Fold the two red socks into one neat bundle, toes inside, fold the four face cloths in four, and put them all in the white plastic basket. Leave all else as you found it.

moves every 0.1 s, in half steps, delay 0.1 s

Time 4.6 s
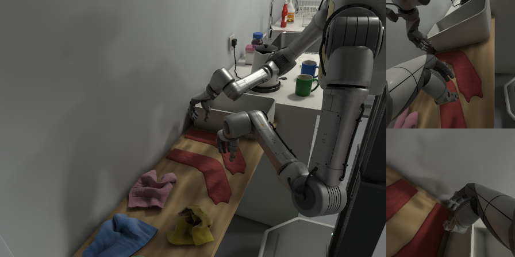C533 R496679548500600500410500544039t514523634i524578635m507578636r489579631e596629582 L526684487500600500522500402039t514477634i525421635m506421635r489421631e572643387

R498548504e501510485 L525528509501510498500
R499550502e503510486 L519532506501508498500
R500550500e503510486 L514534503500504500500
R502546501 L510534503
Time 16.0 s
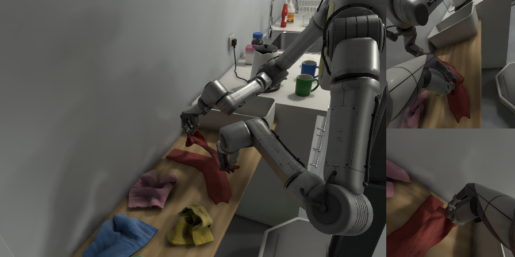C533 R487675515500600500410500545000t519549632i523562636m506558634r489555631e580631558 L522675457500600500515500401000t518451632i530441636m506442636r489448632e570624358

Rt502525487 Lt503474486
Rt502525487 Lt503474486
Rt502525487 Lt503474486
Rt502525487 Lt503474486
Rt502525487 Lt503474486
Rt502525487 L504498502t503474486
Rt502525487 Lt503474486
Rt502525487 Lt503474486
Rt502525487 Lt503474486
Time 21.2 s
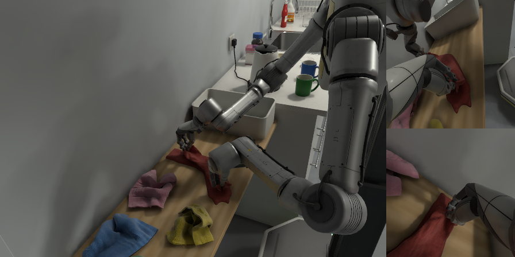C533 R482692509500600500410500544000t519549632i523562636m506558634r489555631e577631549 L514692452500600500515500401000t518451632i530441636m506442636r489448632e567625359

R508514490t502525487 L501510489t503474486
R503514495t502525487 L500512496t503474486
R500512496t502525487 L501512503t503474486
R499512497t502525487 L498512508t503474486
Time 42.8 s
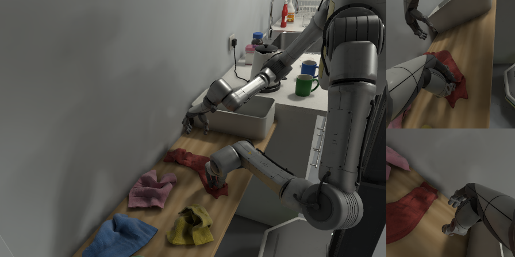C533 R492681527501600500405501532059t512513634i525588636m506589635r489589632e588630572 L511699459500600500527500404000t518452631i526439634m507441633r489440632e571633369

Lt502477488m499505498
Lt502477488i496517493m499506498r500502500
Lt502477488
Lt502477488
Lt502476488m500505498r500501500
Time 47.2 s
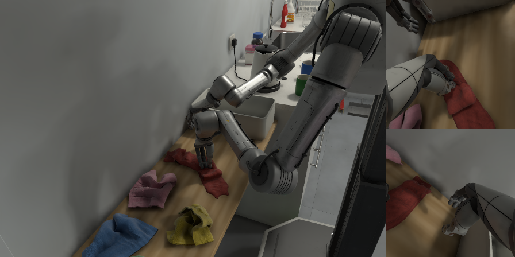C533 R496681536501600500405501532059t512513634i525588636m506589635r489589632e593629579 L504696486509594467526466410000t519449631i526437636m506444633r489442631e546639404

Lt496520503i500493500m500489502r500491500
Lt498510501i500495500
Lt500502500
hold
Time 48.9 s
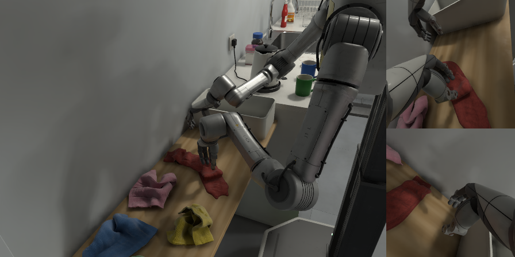C533 R496681536501600500405501532059t512513634i525588636m506589635r489589632e593629579 L507687475504599487526487404030t515472634i524427635m506426635r489426631e557636382

L515498451511500504500e541488450
L516502454511500504500
L516508454514500503500
L516512454514500503500
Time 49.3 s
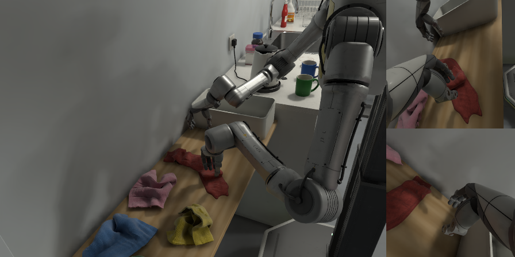C533 R496681536501600500405501532059t512513634i525588636m506589635r489589632e593629579 L510687465501600496526496404030t515472634i524427635m506426635r489426631e566633371

L514518458511500504500
L512522466508500502500
L507524479506500501500
L504524489
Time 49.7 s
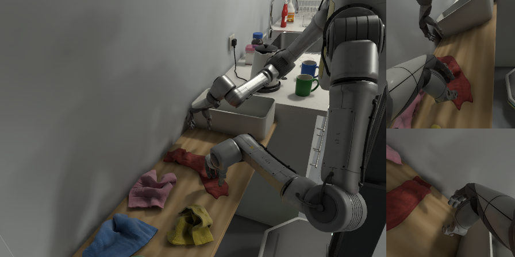C533 R496681536501600500405501532059t512513634i525588636m506589635r489589632e593629579 L512691457499600504526504404030t515472634i524427635m506426635r489426631e572630364

L504522497
L504518502
hold
hold
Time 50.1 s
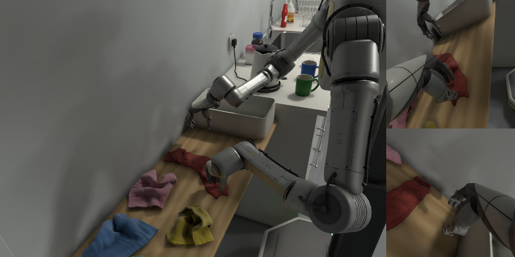C533 R496681536501600500405501532059t512513634i525588636m506589635r489589632e593629579 L512696456499600505526505404030t515472634i524427635m506426635r489426631e573630364

L502498501
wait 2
L502500501
hold
L502500501
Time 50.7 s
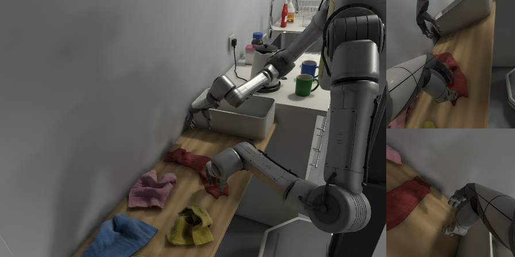C533 R496681536501600500405501532059t512513634i525588636m506589635r489589632e593629579 L512696456499600505526505404030t515472634i524427635m506426635r489426631e573630365

L502500501
hold
L504500500
L503502499
hold
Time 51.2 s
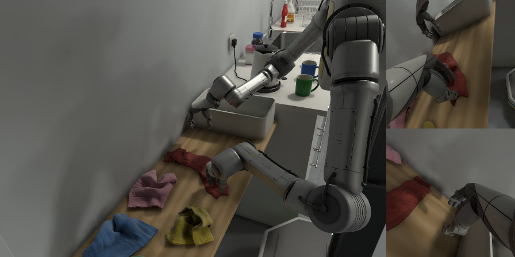C533 R496681536501600500405501532059t512513634i525588636m506589635r489589632e593629579 L512697456499600505526505404030t515472634i524427635m506426635r489426631e573631365

L502500501
hold
L502500501
L502500501
hold
L504500502t500498500m500502500r500502500
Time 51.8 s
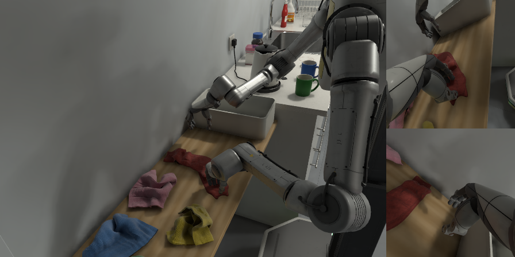C533 R496681536501600500405501532059t512513634i525588636m506589635r489589632e593629579 L512697456499600505526505404030t515472634i524427635m506426635r489426631e573631365

L503502504t500497500m500501500
L503500504502500501500t501491498i500503499m500502499r500505500
L500498504504500502500t500497500i500502500m500502500r500503500
L500498504504500502500t500497500i500503500m500505500r500504500
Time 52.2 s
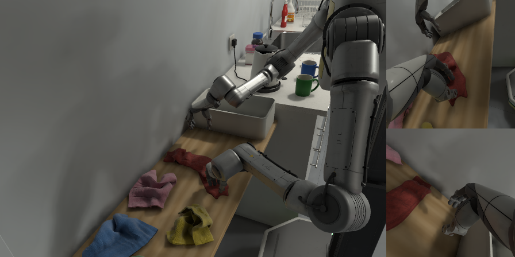C533 R496681536501600500405501532059t512513634i525588636m506589635r489589632e593629579 L512698457499600506526506404021t516466633i524429635m506428635r489430631e573631365

L502498505504500502500i500502501r500503500
L502498505t500497500i500503500m500505500r500505500
L502498505504500502500i500504500m500505500
Lt500497500i500504500m500505500r500504500
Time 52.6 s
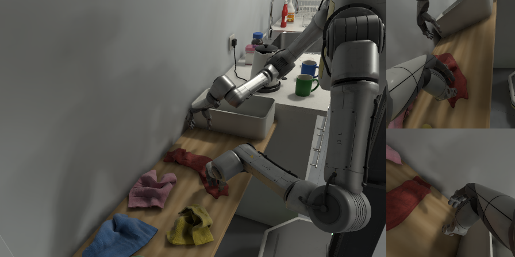C533 R496681536501600500405501532059t512513634i525588636m506589635r489589632e593629579 L511698458497600508526509404015t516465634i524432635m506434635r489435632e573631365

L503498504503500499500t500497500i500504500m500504500r500504500
L502498505503500499500t500497500i500504500m500504500r500505500
L500498504504500502500t500497500i500504500m500505500r500506500
L500498504504500502500t500497500i500504500m500505500r500506500
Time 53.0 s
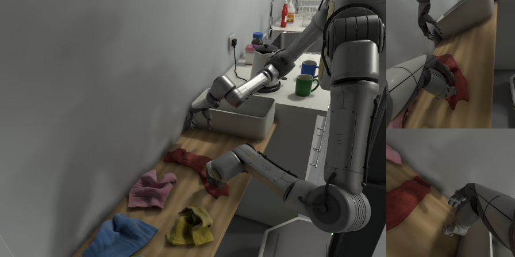C533 R496681536501600500405501532059t512513634i525588636m506589635r489589632e593629579 L511698459497599511526511404007t517462634i525437635m506440635r489440632e573631365

Lt500497500i500504500m500505500
Lt501497500i500505500
L502500501t501497500i500505500
L502502501t501497500i500505500
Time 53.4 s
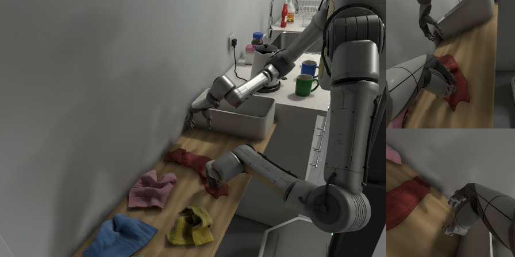C533 R496681536501600500405501532059t512513634i525588636m506589635r489589632e593629579 L511698459497599512526512404000t517458634i525442635m506445635r489444632e573631365

Lt501497501
Lt500497500i500501500
Lt501491497i499506498m500503499
Lt502481492i498512495m500506497
Lt502479491i497513494m500506497
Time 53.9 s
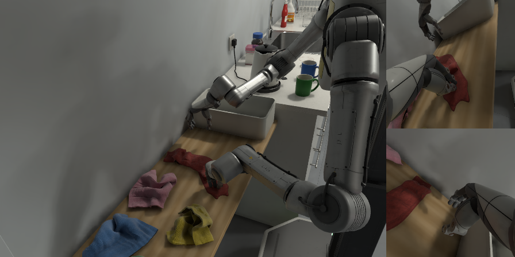C533 R496681536501600500405501532059t512513634i525588636m506589635r489589632e593629579 L511698459497599512526512404000t518453634i526445636m506447635r489444632e573631365

L503498499t501485494i497510496m500504498
L508496490492498498500t501494497i499502498m500498500r500496500
L510494482486498497500t499509499i501491500m500488501r500492499
L508494486t497520501i502483501m500483502r500487500
Li501483501m500488500r500491499
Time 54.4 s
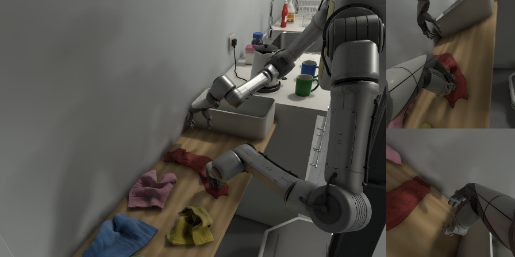C533 R496681536501600500405501532059t512513634i525588636m506589635r489589632e593629579 L512697457498600506527506404000t518456632i526441635m506440635r489439631e574631365

Lt498513501i499488500m500490500r500490500
Lr500493500
Li499499500
Lt500500501m500498500
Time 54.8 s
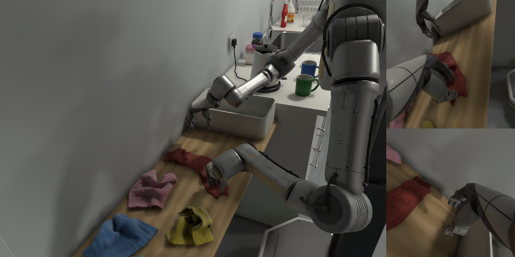C533 R496681536501600500405501532059t512513634i525588636m506589635r489589632e593629579 L512697456498600505527506404030t515473634i525425636m507427635r489427631e574631365

Li500501500
Lt500499500
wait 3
L502500501
L502502501
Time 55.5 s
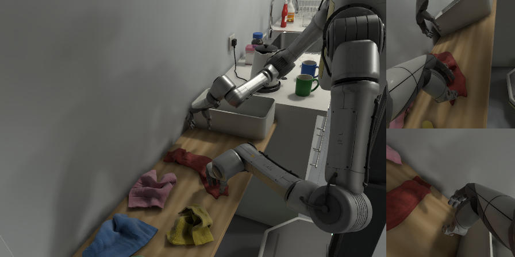C533 R496681536501600500405501532059t512513634i525588636m506589635r489589632e593629579 L512698456498600505527506404029t515472634i525426636m507426635r489426631e574631365

L502504501
L504506502
L504506502
L502506501498500499500
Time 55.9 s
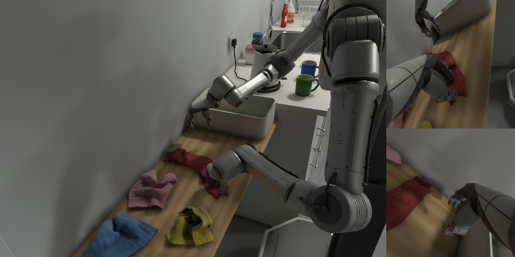C533 R496681536501600500405501532059t512513634i525588636m506589635r489589632e593629579 L512699457499600505527506404030t515472634i525426636m507426635r489426631e574631365

L502506501
hold
L503504499
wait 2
Lt500501501
hold
L502502501t500502501
hold
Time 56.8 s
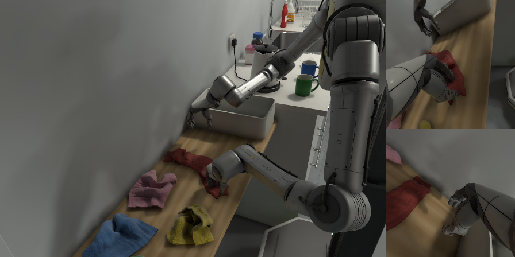C533 R496681536501600500405501532059t512513634i525588636m506589635r489589632e593629579 L512699457499600504527504404029t515472634i525426636m507426635r489426631e573631366

L502502501502500501500t500499500i500501500r500503500
L502502501t501493498i499505499m500502499r500506500
L501502503504500502500t502483495i499510497m500505498
L502502505t503473491i498515496m500508498r500504500
L502500505504500502500t503472489i498515495m500508498
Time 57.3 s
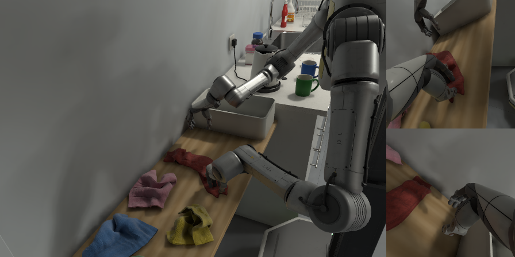C533 R496681536501600500405501532059t512513634i525588636m506589635r489589632e593629579 L512700457498600506527506404007t518457630i524436633m507431634r489432631e574632366

L502498505504500502500t501481492i499511496m500507498r500502500
L500500504504500500500t501484493i499512496m500505499r500503500
L500500504504500500500t501484493i499513496m500504499r500503500
L500500504504500502500t501483492i498515495m499505499r500503500
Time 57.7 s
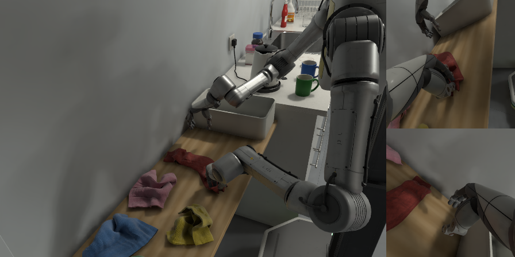C533 R496681536501600500405501532059t512513634i525588636m506589635r489589632e593629579 L512700458498600509527509404000t519451629i524436634m507436633r489435631e574632366

L502500505t501482492i498516495m499505499r500503500
L502502505504500502500t501482492i498516494m500505499r500503500
L502502505t501481491i498517494m500505499r500503500
L503502504502500501500t501480490i498518493m500506498r500503500
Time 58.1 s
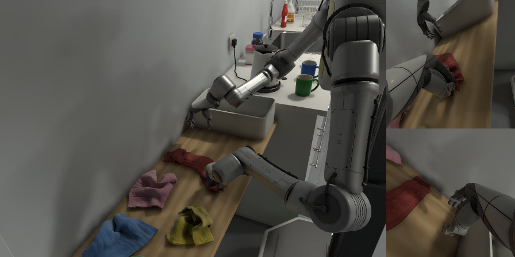C533 R496681536501600500405501532059t512513634i525588636m506589635r489589632e593629579 L511700459497599511527511404000t519451630i524436635m506438633r489438631e574632366

Lt502480490
L502502501t502479490m500506498r500502500
Lt502479490
Lt502479490
Lt502479489i497519492m500506497r500501500
Lt502479489
Lt502479489
Lt502478489
Lt502478489
L502500501498500499500t502478489
L501496503496500500500t502479489
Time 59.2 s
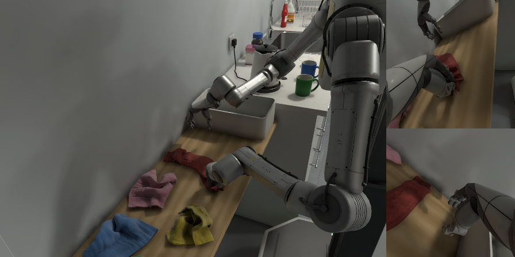C533 R496681536501600500405501532059t512513634i525588636m506589635r489589632e593629579 L511700459497599512527512404000t519451631i524436635m506439634r489442631e574632366

L499492506492500498500t502478489
L500486509489500496500t502478489
L498480512486500497500t502478489i498520492
L498478512484500496500t502478489m500507497
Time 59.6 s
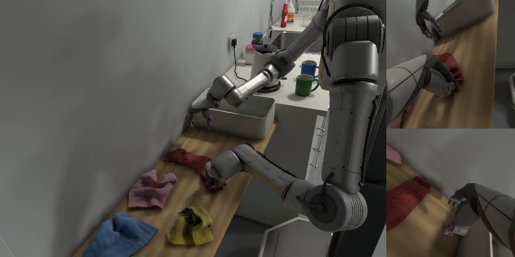C533 R496681536501600500405501532059t512513634i525588636m506589635r489589632e593629579 L511698460499600505527505404000t519451631i524436635m506439634r489442631e571633369

L498478517484500496500t502478489r500501500
L497478519484500496500t502478489
L497480521484500496500t502478489i498521492
L495482522482500495500t502478489
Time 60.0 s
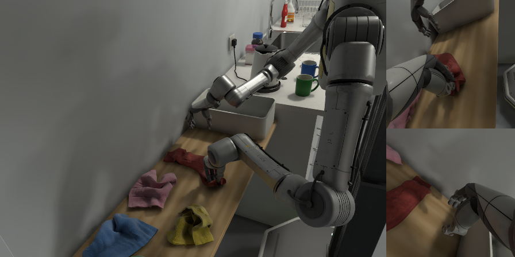C533 R496681536501600500405501532059t512513634i525588636m506589635r489589632e593629579 L510694463502600494527494404000t519451631i524436635m507439634r489443631e566635374

L494484524482500495500t502477489
L495488525484500496500t502477489m499508497r500501500
L495492525484500496500t502477488
L495496525482500495500t502477488i495520491m500509496
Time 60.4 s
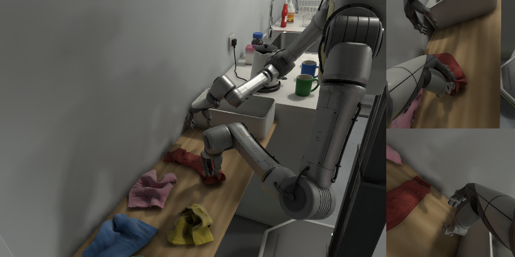C533 R496681536501600500405501532059t512513634i525588636m506589635r489589632e593629579 L509692468505598482527481405000t519450631i527438636m506439634r489443631e558636381

L494498527482500495500t502477488r500501500
L494498528482500495500t502477488
L495498529482500495500t502477488i496521491
L494498527482500495500t502477488
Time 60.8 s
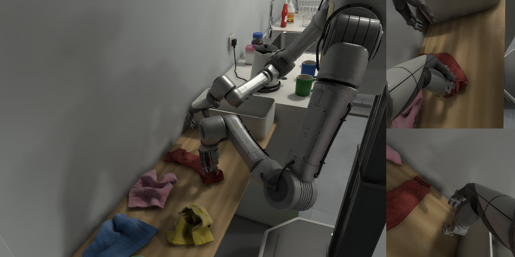C533 R496681536501600500405501532059t512513634i525588636m506589635r489589632e593629579 L507691473509595469526468409000t519450631i525437636m507440634r489444631e550637391

L495500525484500496500t502477488
L494502524488500498500t502477488
L496504523490500497500t502477488
L496508520490500497500t502477488
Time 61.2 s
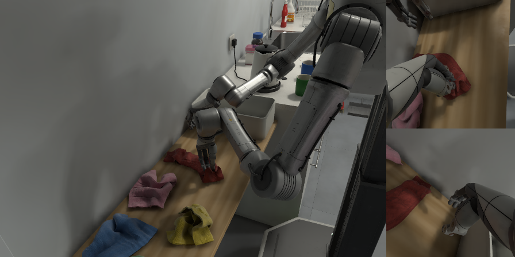C533 R496681536501600500405501532059t512513634i525588636m506589635r489589632e593629579 L506692477512591459525458413000t519450631i524437636m507440634r489444631e545638400

L498508517492500498500t502477488
L499506513496500500500t502477488
L501504507497500501500t502477488
Lt502477488
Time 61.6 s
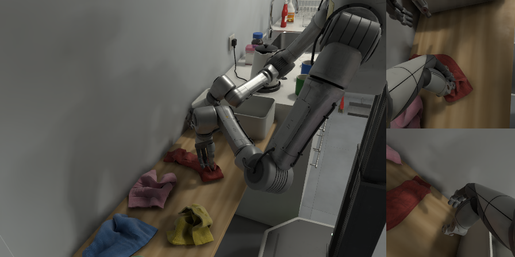C533 R496681536501600500405501532059t512513634i525588636m506589635r489589632e593629579 L505693481513588455524453415000t519450631i524437636m507440634r489444631e543638405

Lt502477488
Lt502477488
Lt502477488
Lt502477488
Lt502477488
L502496501506500501500t501485493i499517494m499505498r500498500
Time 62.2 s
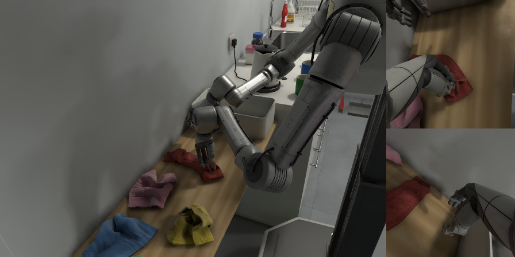C533 R496681536501600500405501532059t512513634i525588636m506589635r489589632e593629579 L505694481513588455524453415000t519450631i524437636m507440634r489444631e543638405

L501494503511500504500t499499500i500508498m500501500r500495500
L501494503514500503500t497513503i500498499m500494501r500491500
L501494503514502503500t497518503i499493499m500490501r500491500
Lt497519502i499492499m500490500r500491500
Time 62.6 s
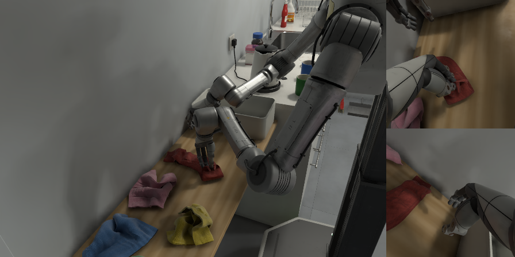C533 R496681536501600500405501532059t512513634i525588636m506589635r489589632e593629579 L505693482511592463524461411008t517460634i525436635m506435635r489436631e545638401

L500498500504500502500t498509500i500495500m500495500
Lt500502500m500499500
Lt500498500
Lm500501500
hold
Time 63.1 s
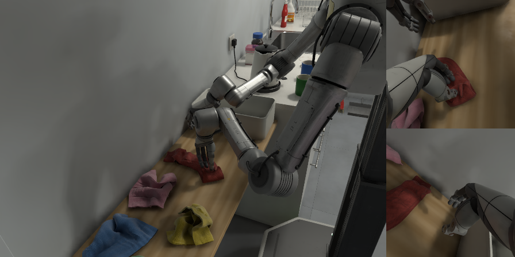C533 R496681536501600500405501532059t512513634i525588636m506589635r489589632e593629579 L505693482510593464525463411020t516468634i525431635m506431635r489431631e546638401

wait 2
L502498501505500503500
L501498503511500504500
L502498505518500505500
L501498507521500507500
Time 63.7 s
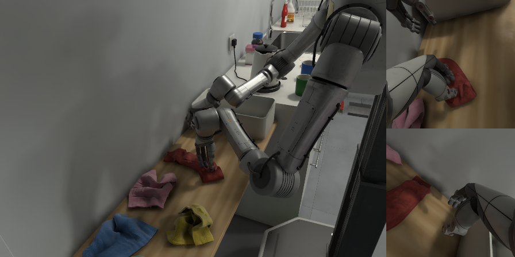C533 R496681536501600500405501532059t512513634i525588636m506589635r489589632e593629579 L504693482509595469525468409020t516468634i525431635m506431635r489431631e548639398

L499498513524500506500
L498498517526500507500
L496496520523500508500
L496496523521498507500
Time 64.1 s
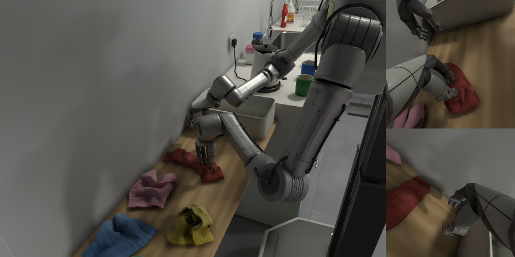C533 R496681536501600500405501532059t512513634i525588636m506589635r489589632e593629579 L504693486505599484526483405020t516468634i525431635m506431635r489431631e552640395

L494492528519500506500
L493490530518500505500
L496484523511500504500
L501476510
